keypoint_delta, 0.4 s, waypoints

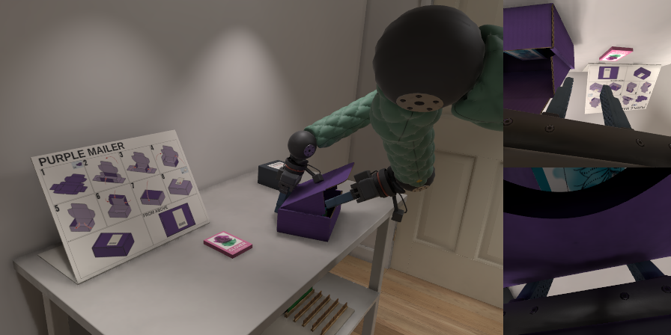R 119 494 1165, -22 97 8, -35 0 -93, 90. L 225 385 926, -77 53 35, -53 -23 -82, 40. Base. Camera 1347, 1 31 95, 100 -4 0

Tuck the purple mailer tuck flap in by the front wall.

R498520503497499500497498500 L472435508522538507573581447 B500500500
